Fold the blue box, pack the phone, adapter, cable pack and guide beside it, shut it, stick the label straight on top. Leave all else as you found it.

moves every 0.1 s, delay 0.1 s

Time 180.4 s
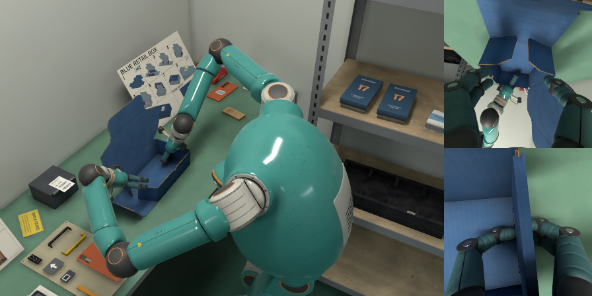C539 R443798601468590529550490586006t500490627i512511632m488513630e497699632 L419775541534568565408508539087t500553645i512448646m488449647e433748439

L499517498
L505513510
L510506520
L513501525
L514501525
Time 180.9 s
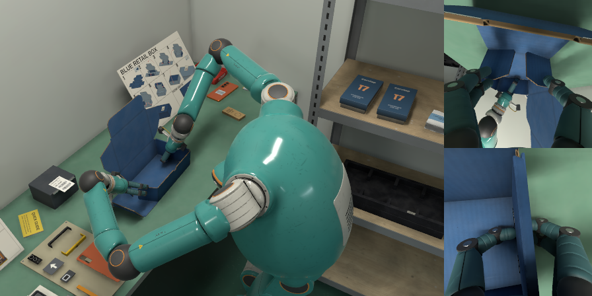C539 R443798601468590529550490586006t500490627i512512632m488513630e497699632 L420781543534569564408509539086t500552645i512448646m488449647e433750440

L512500522
L510500518
L507500514t500500501
L506500511
Rt500505497i500493496 L503500507
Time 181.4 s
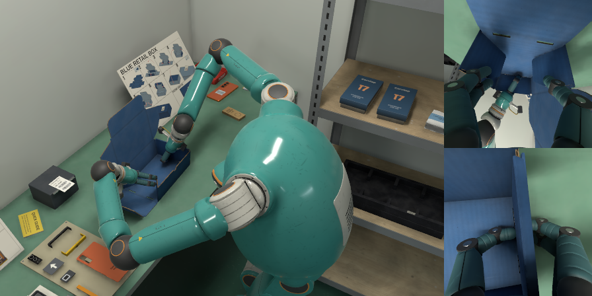C539 R443798601468590529550490586005t500490627i512512632m488513630e497699632 L426781554534569563408509539086t500552645i512449646m488449647e433751448

L501500502t500501500
L497500494
L493501487
L488501478i500500501
L486499473
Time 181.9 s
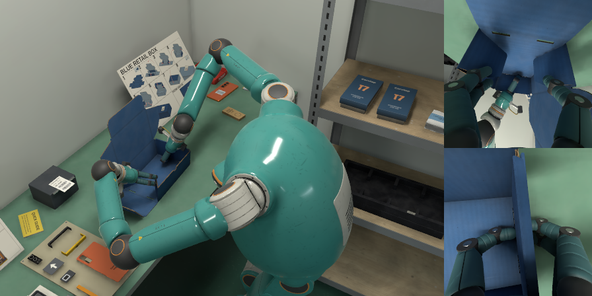C539 R443798601468590529550491586005t500490627i512511632m488513630e497699632 L425781553534569563408509539086t500552646i512449646m488449647e433751447

L491486479
L499471490500501501500t500498500i500502500m500502500
L504470500501506505500t500490496i500510496m500510496
L507481505502513509500t500488493i500510494m500511494
L509491509502518512500t500490493i500512490m500512490
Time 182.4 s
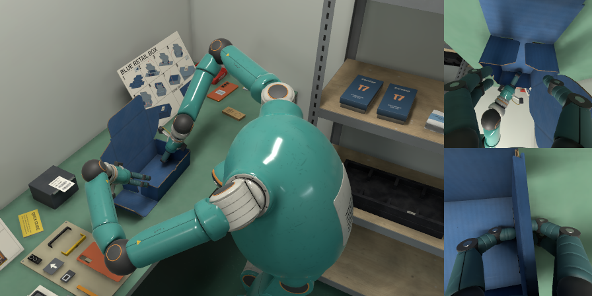C539 R443798600468590529550491586005t500489627i512511632m488513630e497699632 L422772544534570563410506542081t500550645i512452647m488451646e431746441

L508496509503519514500t500493493i500513487m500513487
L508498510503520514500t500488489i500512489m500512489
L510499511503520514500i500511493m500511493
L510499512503520515500i500507498m500504498
L511500512503521515500t500497498m500505500
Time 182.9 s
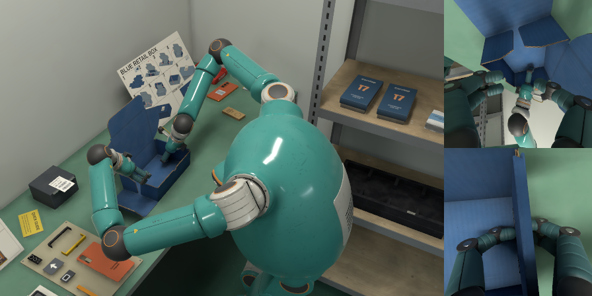C539 R443798600468590529550490586005t500490627i512511632m488513630e497699632 L427769549536576554432482571043t500531632i512471631m488472631e429742449

L510500512503520515500t500498500i500502500m500503500
L510501512503520515500t500504504i500502499m500502499
L510502514503520515500t500497500i500501499
L510503515503520514500
L511506516503520514500t500495498
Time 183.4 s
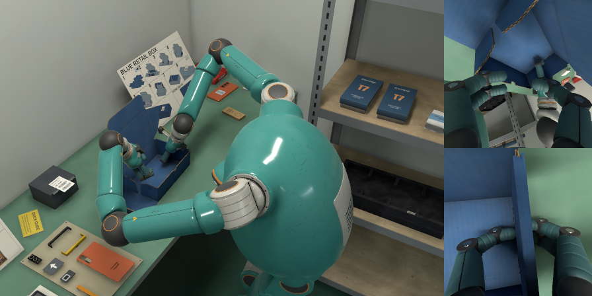C539 R443798600468590529550490586005t500490627i512511632m488513630e497699632 L432770556533583545472463589037t500530631i512476630m488476630e427739459

L511507518503520515500
L510508519503520515500m500500501
L510509518503520515500
L509512516503520515500
L508514515504519514500
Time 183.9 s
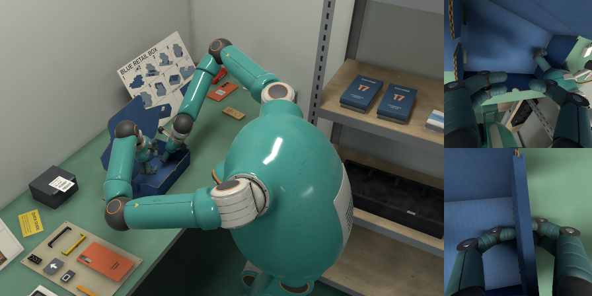C539 R443798600468590529550490586005t500490627i512511632m488513630e497699632 L438774566525589539519456588032t500525629i512476630m488476631e428736470

L507527513503513509500e507513511
L505541510501505504500e510522509
L504542507
L502534504
L501526502
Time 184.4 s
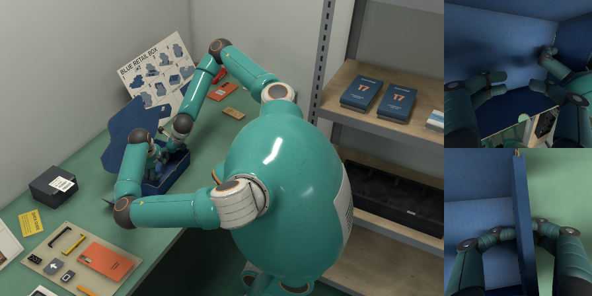C539 R443798600468590529550490586005t500489627i512511632m488513630e497699632 L441790572520591537542458580032t500525629i512476630m488476631e432743476

L500519500
L500511500
Li500499501
hold
hold
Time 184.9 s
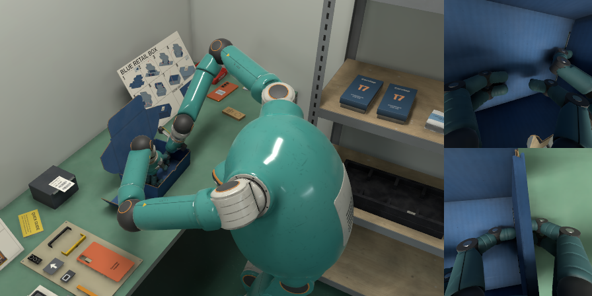C539 R443798600468590529550490586005t500489627i512511632m488513630e497699632 L441797572518591537542459581030t500525629i512478629m488478629e433746477

R499497500500500501500i500494497 Li500497502m500498502
R498494501501500502500t500504498i500495498
R498491501502500502500 Lm500497503
R498489501503501502500t500503498m500499500 Li500496502
R498490500503501501500 Lm500497503
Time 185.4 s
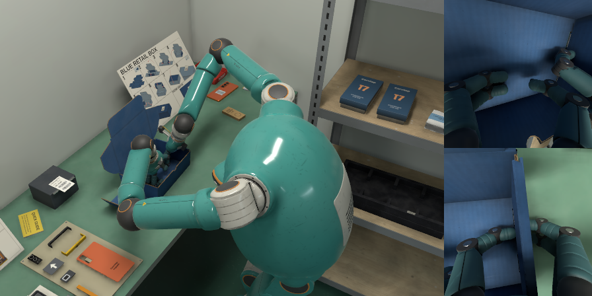C539 R443796601466589530550490586006t500489628i512511632m488513630e497698632 L441797572518592536542460581030t500525629i512478630m488477629e433746477

R499491500503501501500i500496498 Li500496502m500497503
R499493500 Li500496502
hold
Li500496502
L500510500
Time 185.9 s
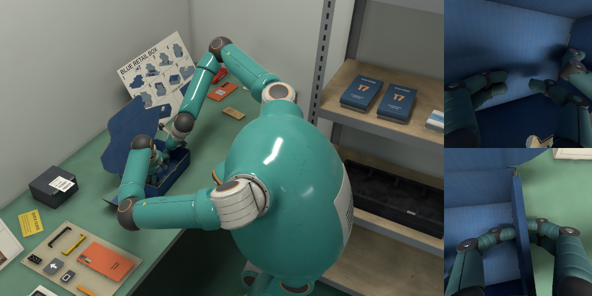C539 R443793601465587534551488585006t500489628i512512633m488513631e497697632 L442797572518592536543460581031t500525629i512476631m488476631e433745477

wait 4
R498499501
hold
hold
hold
Rt500507495i500492495m500495497 L496496494
Rt500513491i500487492m500490494 L492481488
R500500500t500517488i500483489m500486492 L487464485i500499500
Rt500517488 L486456482502500500500i500502499m500501499
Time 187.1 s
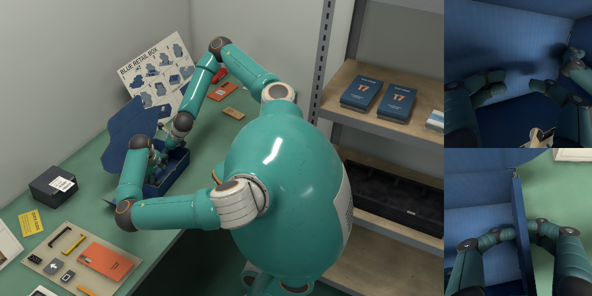C539 R442792601465587534551488585005t500490627i512511632m488513630e497697632 L440793570519591536542459581034t500525629i512474632m488475633e432744474

Ri500482489m500486492 L488460481502500505500m500501498
L491468482502500510500i500502499
L493477483503500514500m500501499
L494486484505500516500i500501499
L496498486507499516500
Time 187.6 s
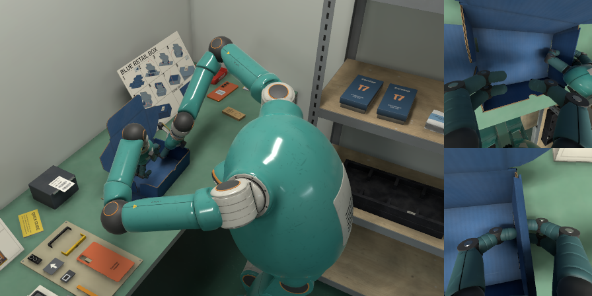C539 R442792601465587533551488585004t500490627i512511632m488512630e497697632 L433774560506591541548462579032t500525629i512475631m488476631e426734463

L497507489507500515500
L497513492506500511500
L498515494504500507500
L499513497
L500509500500500501500
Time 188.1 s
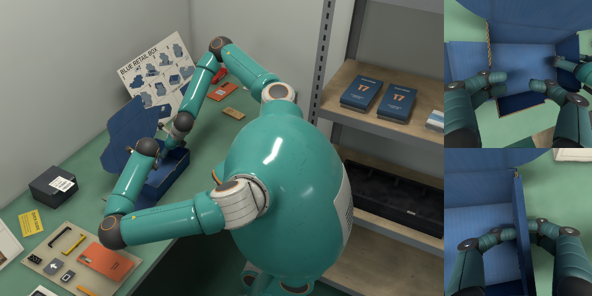C539 R442792601465587533551488585004t500490627i512511632m488512630e497697632 L431777555485585550556465575032t500525629i512476631m488476631e427737453

L498507502
L495507502
L493508503m500498501
L493509504
L494509504m500496502
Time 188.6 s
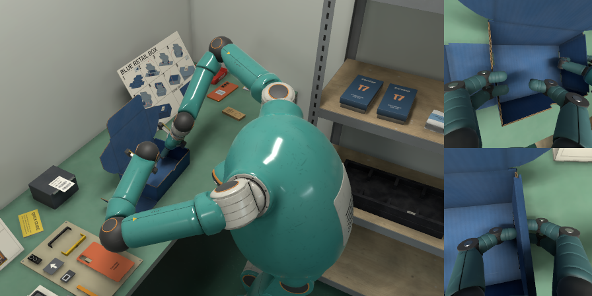C539 R442792601465587533551488585004t500490627i512511632m488512630e497697632 L429780556484585551557466575030t500525629i512476631m488479629e427739453

L494508503m500495502
L495507502m500495503
L496506502m500495503
Lm500495503
Lm500495503
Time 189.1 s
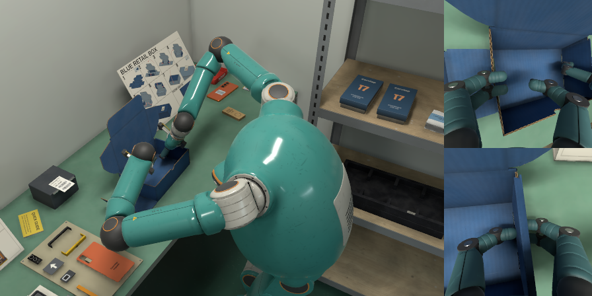C539 R442792601465587533551488585004t500490627i512511632m488512630e497697632 L426782557484585550557466575031t500525629i512476631m488477630e427739454

hold
hold
L501505499497500493500m500496502
L500505500494500487500
L501505500493500485500
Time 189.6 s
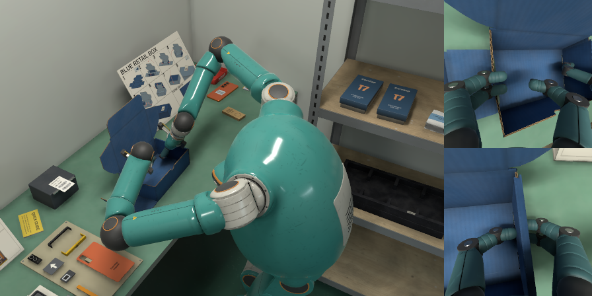C539 R442792601465587533551488585004t500490627i512511632m488512630e497697632 L426782557486586549556466576032t500525629i512476630m488476631e427739455

L502505500493500486500
L502505499493500486500i500497502m500498501
L502505499493500486500
L502505500496499491500i500496503m500499500
L502505500499499496500i500495503
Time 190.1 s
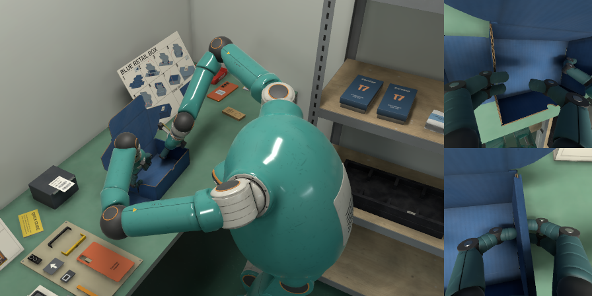C539 R442792601465587533551488585004t500490627i512511632m488512630e497697632 L426782557508593537547464580031t500525629i512479629m488474632e426736462

Li500494504m500501500
hold
Li500494504
Li500494504
Li500493504
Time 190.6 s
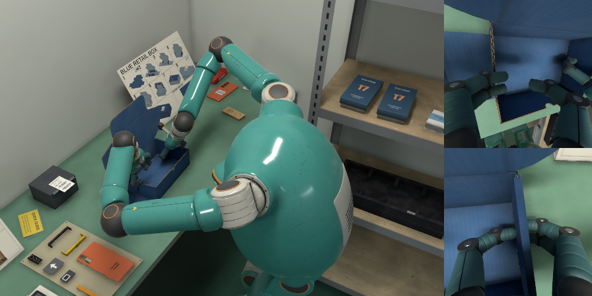C539 R442792601465587533551488585004t500490627i512511632m488512630e497697632 L426782557510593536545464581031t500525629i512478630m488475631e427735463

R500501500
R500504500
R500507500 Li500493503m500499500
R500509500501501499500 Lm500499500
R500511500 Lm500500499
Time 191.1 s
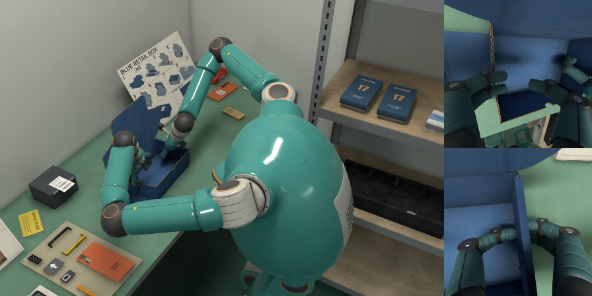C539 R442793601464587533551488585004t500491627i512512632m488512630e497697632 L427782557510593536545464581032t500525629i512477631m488476631e427735463

R501513500t500515491i500481488
R501515500501501498500
R501516500 Lm500499501
R501516500
hold
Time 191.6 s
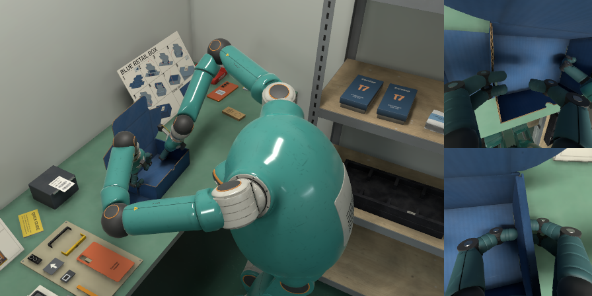C539 R442794601465586536552486584005t500491625i512513631m488514629e495698631 L427782557510593536545464581032t500525629i512475631m488477630e427736463

Li500496502m500499502
Lm500498502
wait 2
R502511500498499499500
R502506500496498500500
R502503500494497501500 Li500497502m500497502
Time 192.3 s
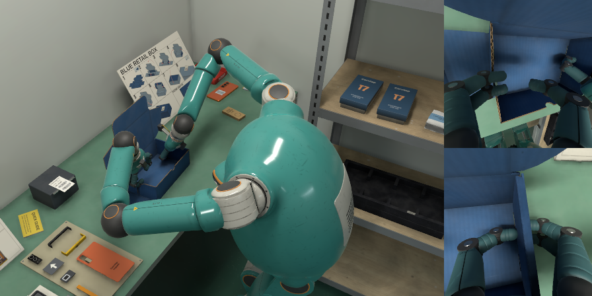C539 R442793601464587534551488585005t500491625i512513630m488513629e496698631 L427782557510593536545464581032t500525629i512475631m488477630e427736463

R501500500494496502500
R501501499496498502500e508497504 L499505500
R500501499 Lm500497502
Lm500497502
Rt500516488i500482489
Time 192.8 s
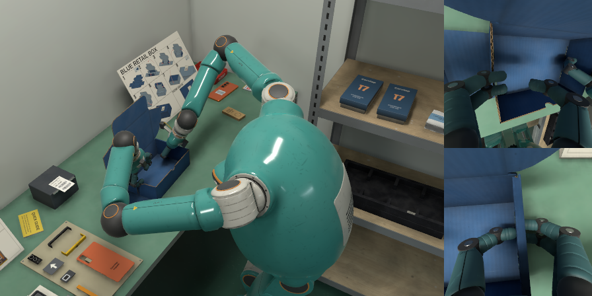C539 R443793601460588526548496587004t500491628i512511631m488512630e501697635 L427782557510593536545464581032t500525629i512475631m488476631e427735463

Lm500497501
hold
R500502500499499500500t500515490i500483490m500487493 Li500498501
R499501500495497503500t500513491i500484491m500489494
R499500500491494506500t500512492i500485492m500490495
R499500500489492508500t500511492i500486493m500491495
R498500500489492509500t500511492i500487493
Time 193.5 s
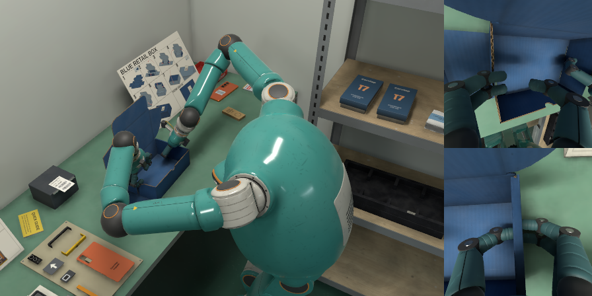C539 R443793601455588518544504590004t500491628i512511631m488512630e507697638 L427782557510593536545464581032t500525629i512476631m488476631e427735463

R498500499489492509500t500511492m500492496
R499500499489492509500i500487494
R499501499489492509500i500487494m500493497 Lm500498501
R499501498490492508500
R499502498492493507500i500488494m500493498
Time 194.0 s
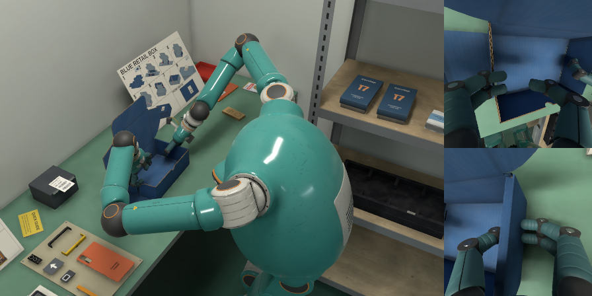C539 R442792601441580494528528592007t500488630i512512632m488512629e522700644 L427782557510593536545464581032t500525629i512476631m488476631e427735463

R499503498494495505500m500494498 Li500498501
R499506497496497503500t500514488m500494499e507512503
R499508497e504515502
R499510497499499500500i500488496m500496501 Lm500498501
R499512497t500513491i500487495m500493499
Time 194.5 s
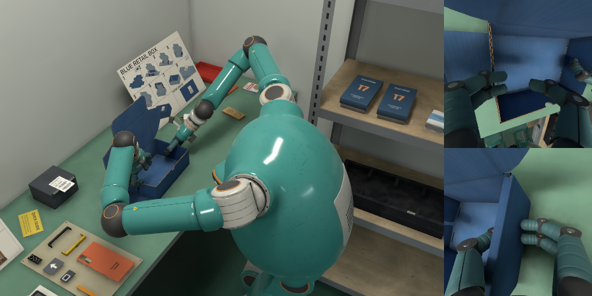C539 R442792601436575483519538591008t500487631i512512630m488511627e528704646 L427782557510593536545464581032t500525629i512476630m488476630e426736463

hold
R500511496 Li500498502
R500511496
hold
hold
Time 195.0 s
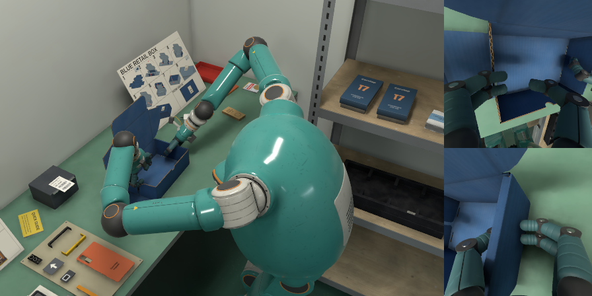C539 R442793601435574483519537591008t500486630i512511629m488511627e528704646 L427782557510593536545464581031t500525629i512477631m488476630e427735463

R500509496t500511494i500490498m500496501 Li500497502
R500508496t500510494i500491498m500497501e501511501
R500509496t500508495i500492499m500498501
R500510496t500508496i500493500m500498502
Rt500507496m500499502 Li500496502
Ri500494500
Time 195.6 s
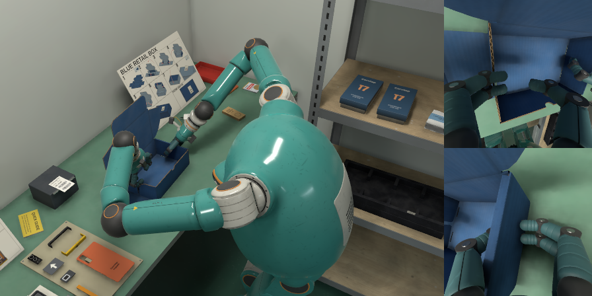C539 R442793601435574483519538591008t500486631i512511629m488511628e529706646 L427782557510593536545464581031t500525629i512477631m488476630e427735463

Rm500499501
Rt500506497
Lm500498502
Li500496502
Ri500495500
hold
Ri500494500
R499509497t500507496
R499511498m500498500e500511501 Lm500497501
R500512499e501512501
R500513499e498512500
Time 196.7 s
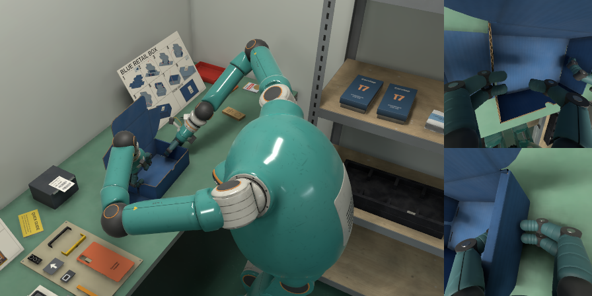C539 R442794601435574482519538590009t500485630i512511629m488512629e530707646 L427782557510593536545464581032t500525629i512476631m488476631e427735463

Re498510500
hold
hold
hold
R496509500502500503500t500508496i500493499 Li500497501
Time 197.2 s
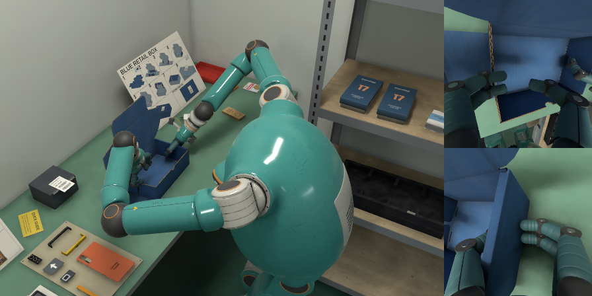C539 R442794601436575483520538590009t500485630i512511629m488512629e530708646 L427782557510593536545464581032t500525629i512476631m488476631e427735463

R493506502503500507500m500497500e507524501
R492505502504499509500e512529502
R491504503505499510500t500508496e513529501
R491504502504499510500e515533500 Lm500498502
R492504502503499509500i500491497e518535499
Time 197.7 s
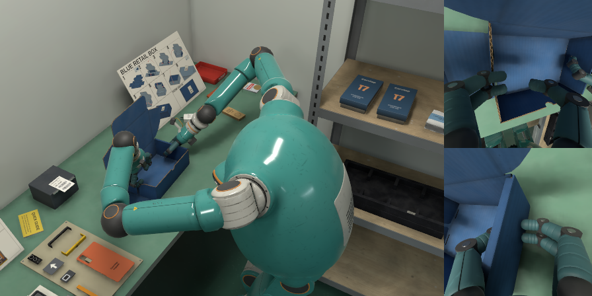C539 R440793601428569487516534593010t500486630i512513631m488513630e535715647 L427782557510593536545464581032t500525629i512475631m488476631e426736463

R495505502502499507500e513527498
hold
Li500498501
R496506502 Lm500498501
Li500499501
hold
Rt500508496i500490496m500494498
R495507501502499505500t500509494i500489495m500494497e506519498 Li500499502
R494507501502499506500e510526497
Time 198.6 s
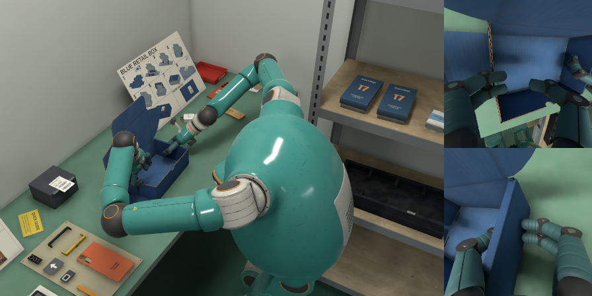C539 R439792602426566488515534593010t500487630i512513632m488513630e539722647 L427782557510593536545464581032t500525629i512476630m488476631e427735463

R493508501502498507500e512529496
R493508502503498507500t500509495e510530494
R493509502502499506500
hold
Li500497501
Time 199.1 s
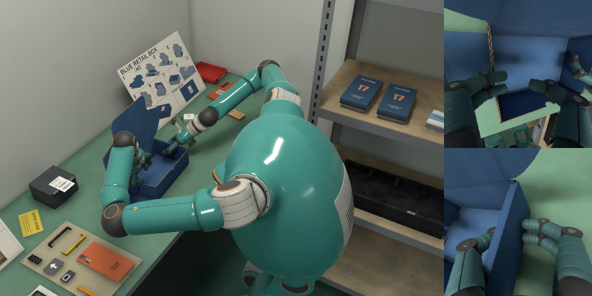C539 R439792602424564490514532594010t500487630i512514631m488514630e542729646 L427782557510593536545463581031t500525629i512477631m488476631e427735463

hold
Lm500497501
hold
Rt500511494i500487495m500492497
Rt500516489i500482491m500487494
Rt500519486i500479489m500485492e506520496
Rt500519486 Li500497500
hold
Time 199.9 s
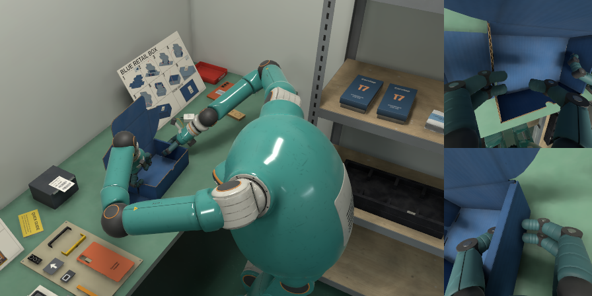C539 R439792602424564490514532594009t500488630i512514631m488514629e543730646 L427782557510593536545463581032t500525629i512476631m488476630e427736463

hold
Li500498501m500498502
hold
hold
R494511501t500516489i500482491m500487494
R494513501t500513492i500484493m500489496 Li500499501
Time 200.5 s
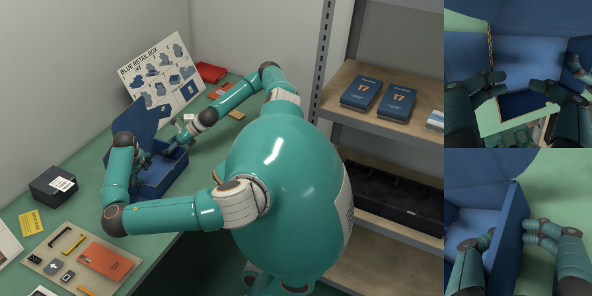C539 R439792602424564490514532594009t500488630i512514631m488514629e543730646 L427782557510593536545463581032t500525629i512475630m488476631e427736463

R493514501t500511493i500486494m500491497e507525494
R493516501t500510494i500487495m500492498
Rt500509495m500493498 Li500500501
Rt500508495i500488496
Ri500489496m500494498
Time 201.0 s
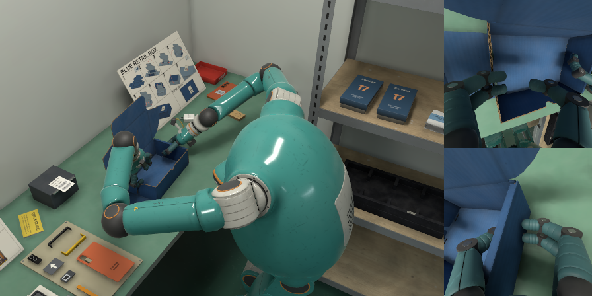C539 R439792602423564490514532594009t500487630i512514631m488513629e544732646 L427782557510593536545463581032t500525629i512476630m488476631e427735463

Rm500495499
Rt500508496 Li500499501
Rt500507496i500490497
hold
hold
